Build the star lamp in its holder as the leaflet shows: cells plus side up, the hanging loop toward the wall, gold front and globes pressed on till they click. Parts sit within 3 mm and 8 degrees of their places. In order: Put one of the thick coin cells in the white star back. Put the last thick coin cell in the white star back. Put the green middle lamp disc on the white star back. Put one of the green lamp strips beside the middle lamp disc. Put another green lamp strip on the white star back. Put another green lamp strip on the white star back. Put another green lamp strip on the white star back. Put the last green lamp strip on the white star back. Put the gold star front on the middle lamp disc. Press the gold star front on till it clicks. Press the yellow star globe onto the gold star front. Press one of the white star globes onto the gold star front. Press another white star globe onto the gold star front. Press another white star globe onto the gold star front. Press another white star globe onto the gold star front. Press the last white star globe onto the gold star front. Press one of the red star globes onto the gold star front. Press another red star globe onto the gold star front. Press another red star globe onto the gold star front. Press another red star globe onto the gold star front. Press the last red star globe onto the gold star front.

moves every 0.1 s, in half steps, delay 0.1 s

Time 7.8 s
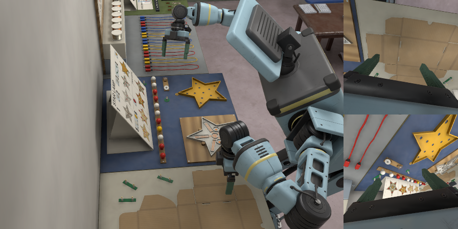C542 R506773661491585448590484459110e587734688 L551767469500600500501500400110e595725407

R476508493513480506500e469484486
R478504497513484506500e475486487
R481502499511486505500e481486489
R486500500509488504500e482488490
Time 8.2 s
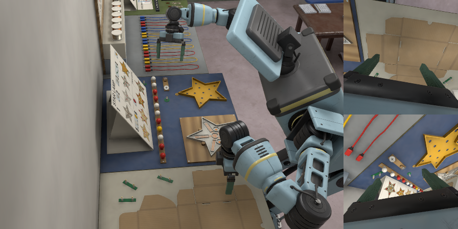C542 R501774660494589455595491470110e581731685 L551767469500600500501500400110e595725407

R488498499508490503500e486486493
R490498500507492505500 Le503494499
R494500501505494503500
R497498501
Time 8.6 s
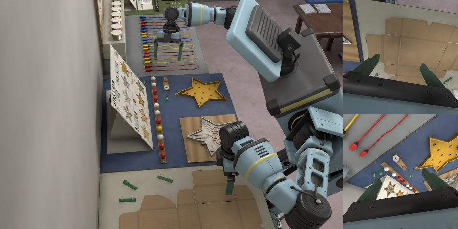C542 R499774660494591459597495476110e579729684 L551766469500600500501500400110e595724407

hold
hold
R500504500500500500460
R498524503501500498460
R494550505501500498460
